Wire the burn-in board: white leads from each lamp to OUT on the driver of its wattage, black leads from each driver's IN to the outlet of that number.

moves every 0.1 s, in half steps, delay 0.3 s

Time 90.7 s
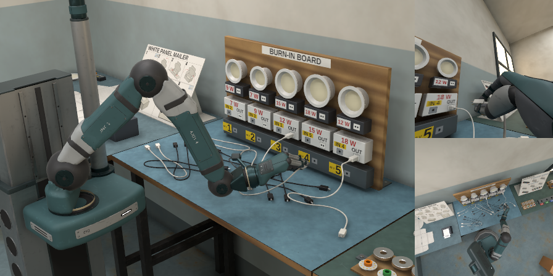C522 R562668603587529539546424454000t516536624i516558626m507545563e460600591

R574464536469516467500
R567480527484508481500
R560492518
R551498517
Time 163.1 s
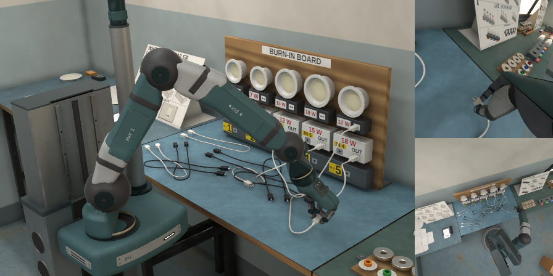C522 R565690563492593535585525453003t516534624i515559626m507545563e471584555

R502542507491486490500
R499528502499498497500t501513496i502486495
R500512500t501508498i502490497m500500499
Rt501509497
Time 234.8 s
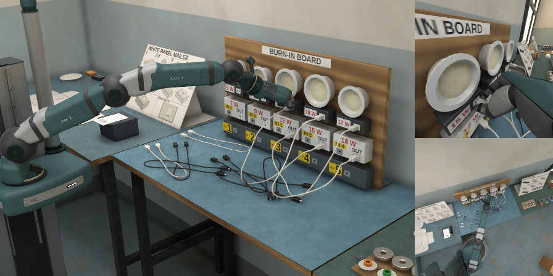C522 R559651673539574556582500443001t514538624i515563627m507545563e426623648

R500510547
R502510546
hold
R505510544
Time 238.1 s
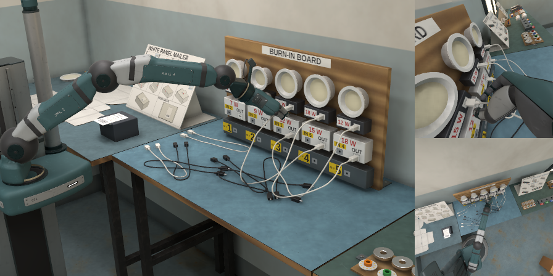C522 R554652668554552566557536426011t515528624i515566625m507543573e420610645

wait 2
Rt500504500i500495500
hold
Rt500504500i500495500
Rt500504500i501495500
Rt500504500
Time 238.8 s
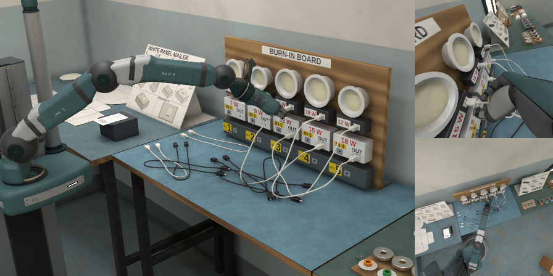C522 R554652668554552566557536426010t515529624i515565625m506543574e420610645

Rt501508497i502491497
Rt500502500i500499500
Rt501507498i501492498m500500499
Rt501513496i502486495m501500497
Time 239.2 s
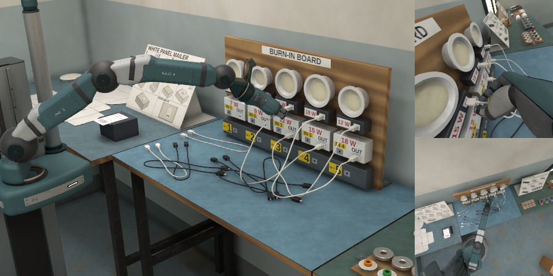C522 R554652669554552566557536426001t515535624i516558625m506543574e420610645

Rt499497501i499501500m500500501
Rt499503499i500496499m500500501
Rt500508498i501491497m500500497
Rt500506498i501493498m500500497
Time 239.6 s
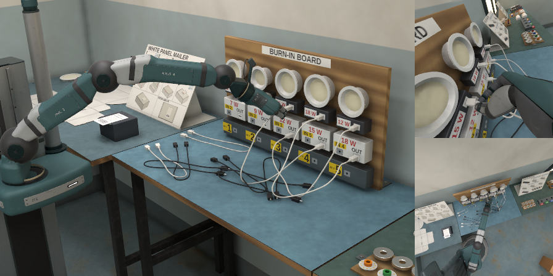C522 R554652668554552566557536426000t516539623i516555625m506543573e420611645

R502500501t500503499i501496499m500500497
R503500503t500502499i501497499m500500497
R504498506t500501500i500498500
Ri500499500
R504498508t500499501m500501500
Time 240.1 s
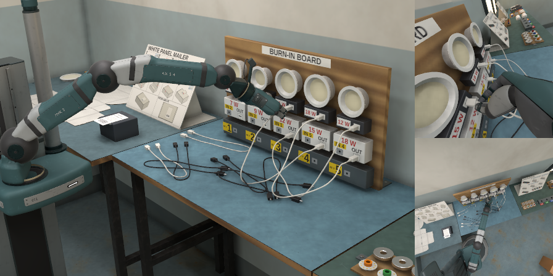C522 R555652668554552566557536426000t516539623i517554625m506543570e420611645

R505500508500498500500m500500502
R507500511i500500499m500500503
R508500512i500499500m500500503
R508500512i500499500m500500502
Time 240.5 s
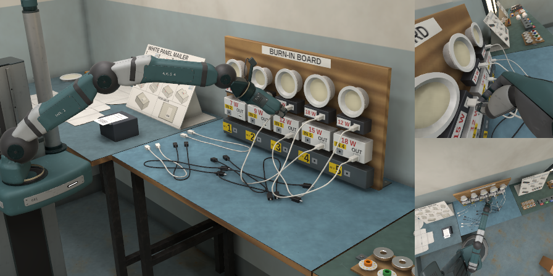C522 R555652669554552566557536426000t515539624i516555625m506544568e420611646

R509502510i500499500m500500502
R507502511
R506500513
hold
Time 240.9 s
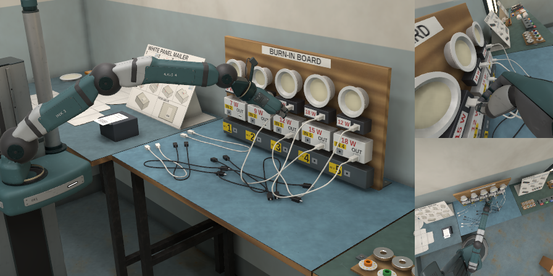C522 R556652670554552567557536426000t515539624i516555625m506544571e421613646

hold
hold
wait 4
R504500508t501498500i500501500
R501498503t500494500i499505500m500500501
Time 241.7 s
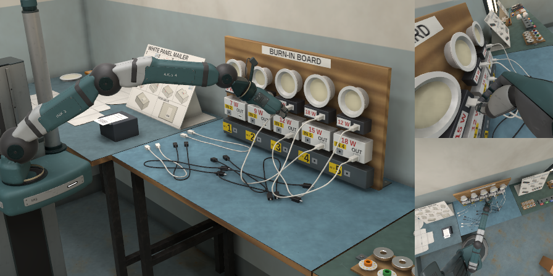C522 R556652670554552567557536426000t515539624i516555625m506544573e421613646

R499496497501500498500t500489500i499510500
R496494494t500489500i499512500m500500501
R493492491500502500500i499511500m500500501
R488490485i500505500
R481480476500502500500
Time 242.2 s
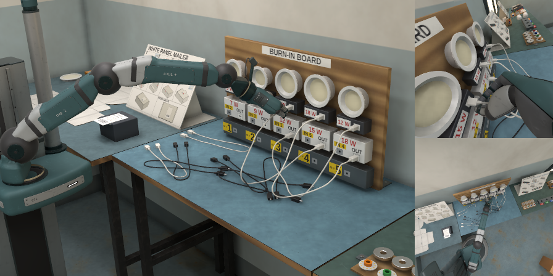C522 R555652670554552567557536426002t515533624i516558625m506544573e421612646

R471468470498502499500
R450464475491496501500
R431470491485488501500
R417496529471472502500
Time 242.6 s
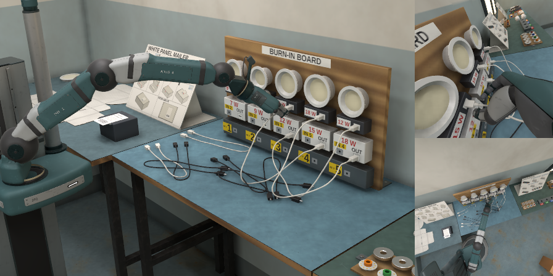C522 R553649667555551566556536425014t515526624i515568625m506544574e418608645

R410524565463458503500
R409544584458452504500
R410546588457448501500
R412546593457446501500
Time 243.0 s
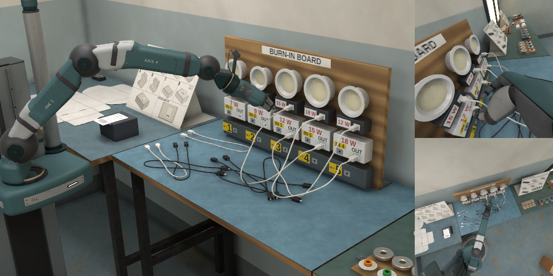C522 R540644665549558564563527427015t515526624i516568625m506544574e407596643

R416548599458444499500
R419548604458442499500
R420548607458440497500
R423548610459438495500
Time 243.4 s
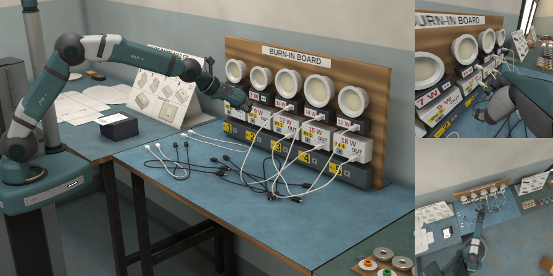C522 R523653679530575559583510445015t515526624i516568625m506544574e397589647

R426550613460436494500
R429550617462436492500
R430550621463436491500
R433548622464434489500
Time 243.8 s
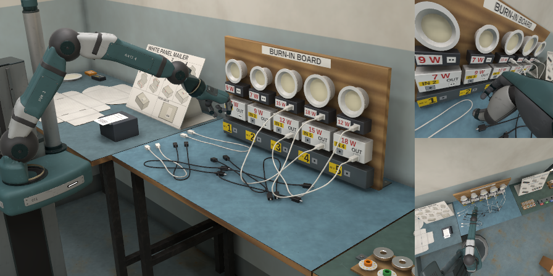C522 R506664698511590542598497482015t515526624i516568625m506544574e393587653

R437548624464434487500
R440550627466434487500
R442550628467434486500
R442550628470434484500
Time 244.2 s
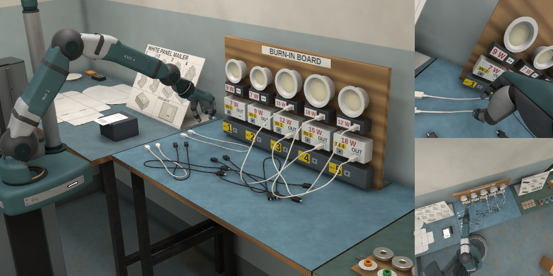C522 R489675723503599515593492535015t515526624i516568625m506544574e392589662

R445548618472438483500
R464530579483460489500
R483512534
hold
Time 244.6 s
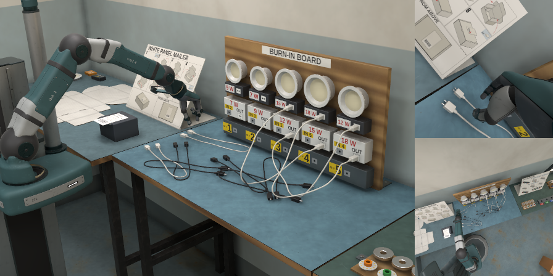C522 R478686747512599494566497575015t515526624i516568625m506544574e394596675

hold
hold
hold
hold
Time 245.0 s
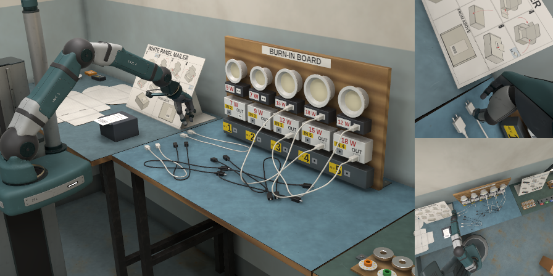C522 R474690756518598489551500586015t515526624i516568625m506544574e395600680

hold
R507522494
R510544489500502500500
R510550491
R506538496
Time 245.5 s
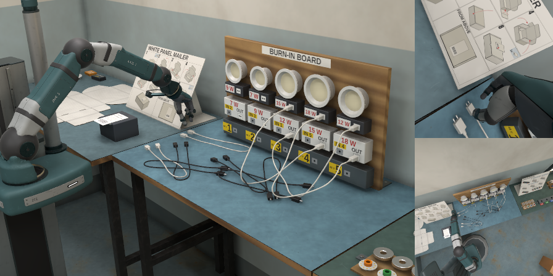C522 R474690757518598489552500586015t515526624i516568625m506544574e395600680

R501522498
R501508498
hold
Rt501504500i500497500
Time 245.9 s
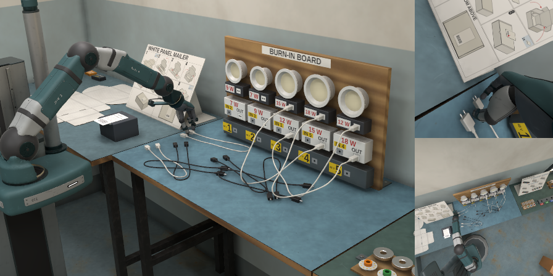C522 R475699755518598489553500585015t515526624i516568625m506544574e397603682

Rt501510498i501491498m500500497
Rt502515496i502486496
Rt500496501i499503501m500500501
Rt499492502m500500502
Rt499491502i498508502
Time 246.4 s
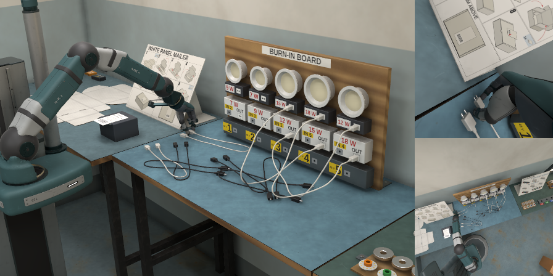C522 R475699755518598489553500585010t515530624i516565625m506544574e398604682

Rt500496501i499506501
Rt500506500i500497500
Ri500495500
R500502500t500507500i500494500
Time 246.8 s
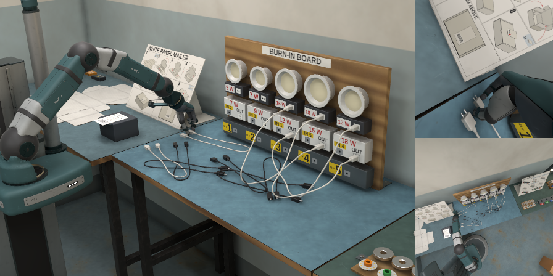C522 R475699755518598489553500585013t515527624i515567625m506544574e398604682

Rt501506500i501494500
Rt500505500i501493500
Rt500506500i501492500
Rt500503499i501495499
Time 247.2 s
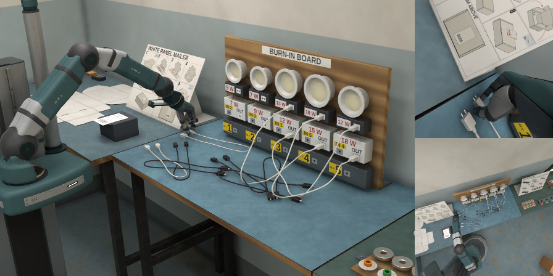C522 R475699755518598489553500585008t515531625i515565626m506544574e397604682

Rt501507498i502491497m500500498
R501504498501504503500t501507497m500500497
R501502498509518510500t501510497i502489497m500500497
R503502497516532519500i501490497m500500497
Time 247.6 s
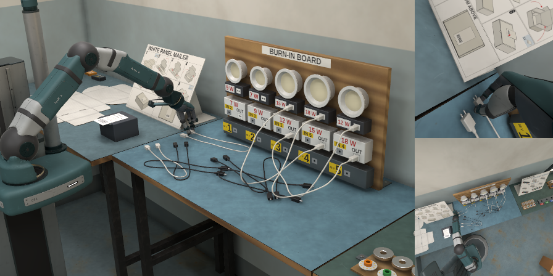C522 R475699755518598489553500585004t515534625i515562627m506544574e397604682

R506502496520542522500m500500497
R506502496521544523500
R507502494524544522500m500500497
R505502493525544520500
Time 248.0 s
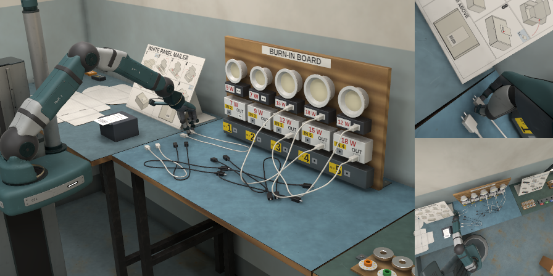C522 R475699755511599493562499578003t515535625i516561626m506544571e398604682

R505502493528542517500t503509498m500500497
R504502495529542515500
R504504495531542514500
R502504494534540513500
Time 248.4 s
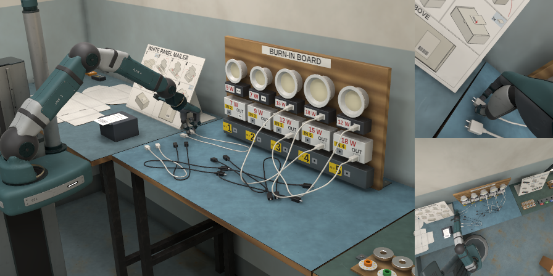C522 R476699755497600507581499558003t514535625i516561626m507544568e399604681

R502506494535538509500
R504508495538536508500
R503508497541536505500
R503510497544532503500
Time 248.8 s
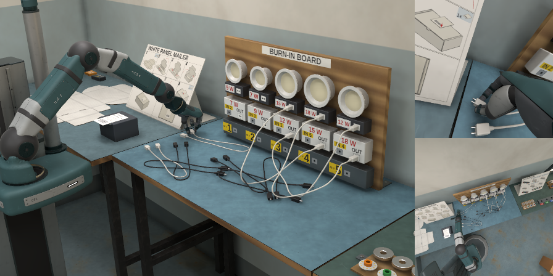C522 R477699755491594532596499528003t514535625i516561626m507544565e398602679

R505510498544530501500
R508510496546526498500
R509512499549524495500
R509512499551520493500
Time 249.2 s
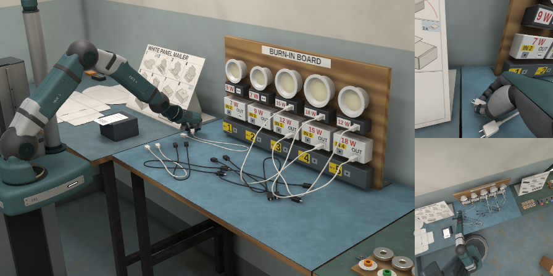C522 R477699755499581559600499503003t516534625i516560626m507544565e398601678

R512512502551518493500
R512512502548514492500
R508508501531508492500
R503504499512502496500
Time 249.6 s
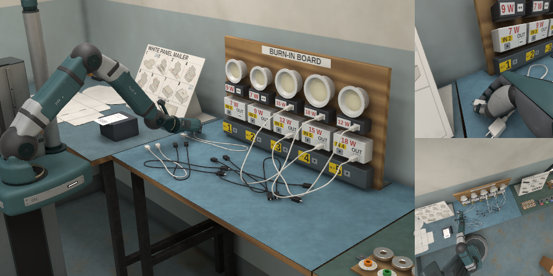C522 R479700756512556582599499486003t516534625i516560626m507544565e401605680

hold
hold
Rt500513496i501490497
R497498501t501519494i503484495
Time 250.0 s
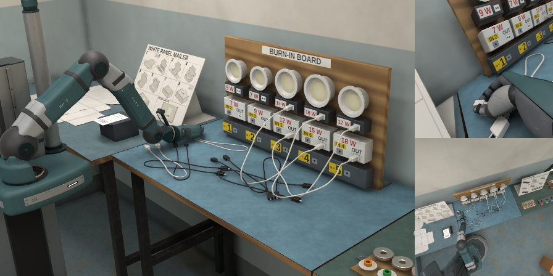C522 R481700757519537591598500479003t516534625i516560626m507544565e405611682

R491478497t501522492i503480493m500501499
R484454492t501522492m500501498
R479438488t501516495i503485495
R481440489t501510497i502489497m500500498
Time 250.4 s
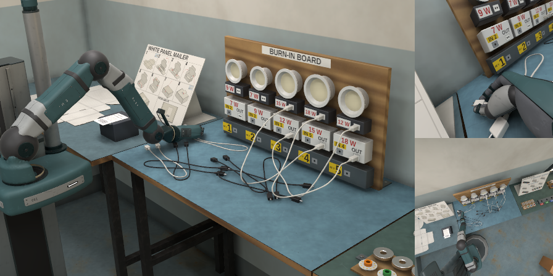C522 R482700756519537591598500479003t516534625i516560626m507544565e405611682

R488462493t501511497
hold
hold
R500500500
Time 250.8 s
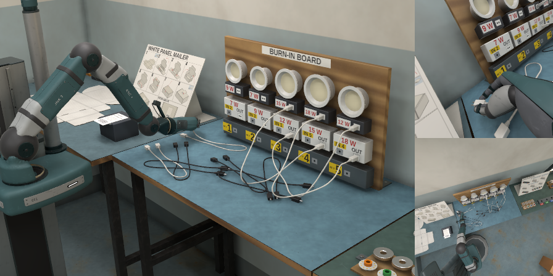C522 R478690754519536591598500479003t516535625i516561626m507545563e399603678

hold
hold
R526492458497508501500
R554484418496516500500
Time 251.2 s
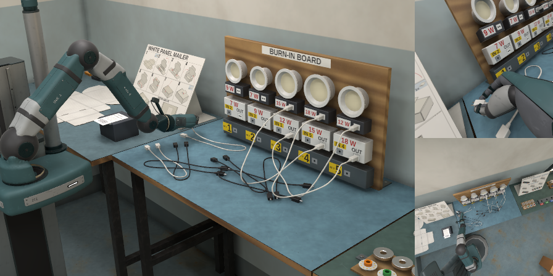C522 R478688754519536591598500479003t516535625i516561626m507545563e398601677

R569480395496520500500
R569482395496520500500t501512496i502488496
R569482395493520502500
R569482393493520502500t501511496
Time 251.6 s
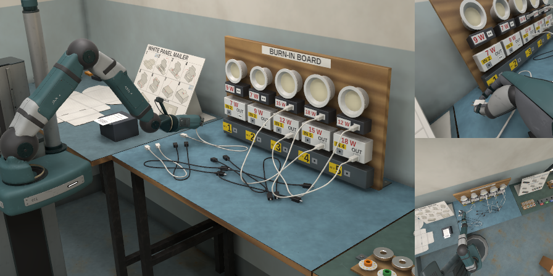C522 R483687746524538589597500474003t516535625i516561626m507545563e399599674

R569480393495520502500t501513496i502487496
R565482398495518502500t501511497i501489497
R542488432496512500500t501513496i501487496
R517496470i501488496
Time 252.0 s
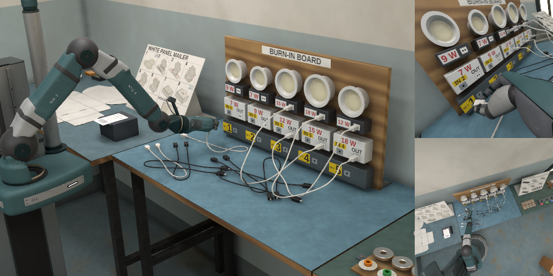C522 R499683722537542583592499460003t516535625i516560626m507545563e402597665

Rt501512496
Rt501511497i502489497
hold
hold
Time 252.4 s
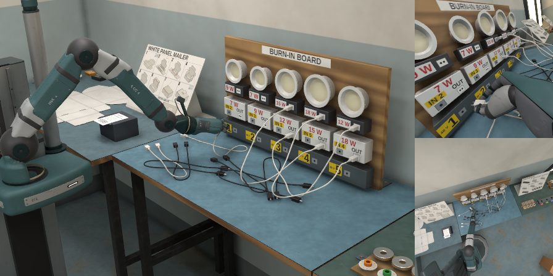C522 R507681711542544579588499453003t516535625i515560626m507545562e403596660

hold
B498500500
B488500500
B474500500
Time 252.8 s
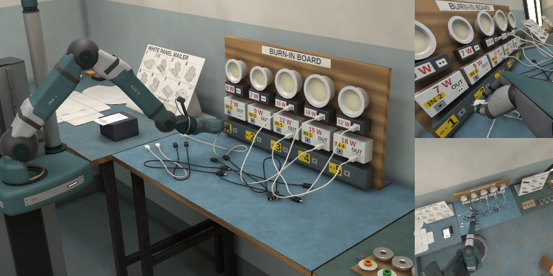C522 R507681711543544579588499453003t516535625i516561626m507545562e403596659

R497498503500500500500 B459500500
B448500500
B441500500
B438500500
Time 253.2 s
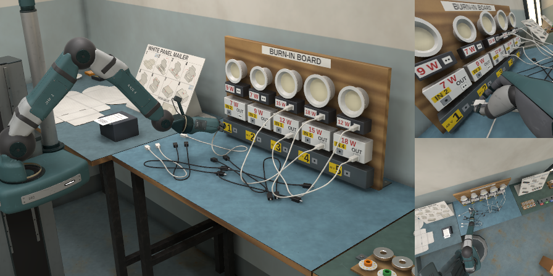C522 R504681714542544579588499453003t516535625i516561626m507545562e400596663

B441500500
B448500499
B459500499
R501500498 B473500500
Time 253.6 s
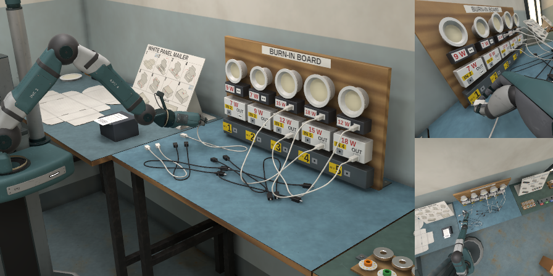C522 R485681733543544579588499453003t516535625i516561626m507545562e384596679

hold
hold
hold
hold
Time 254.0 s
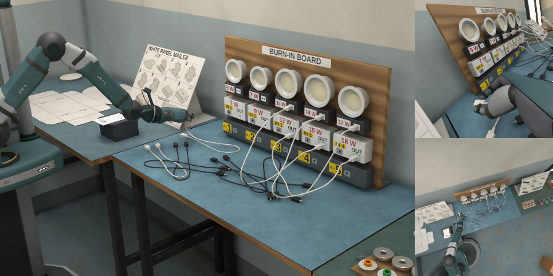C522 R474681744543544579588499453003t516535625i516561626m507545562e371596691

hold
R501500498
hold
R501498496
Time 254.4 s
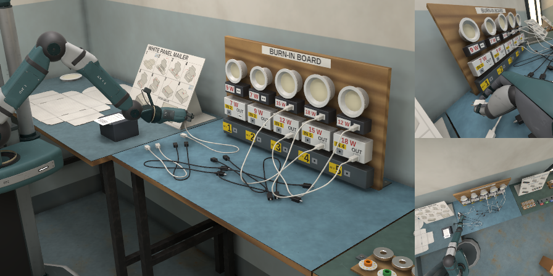C522 R475681743543544579588499453003t516535625i516561626m507545562e371596692

R528492465497506501500
R563484423495514502500
R585480397495518502500
R590478390495520502500t500512496i501488496
R590478388494520504500t501514495i502486495
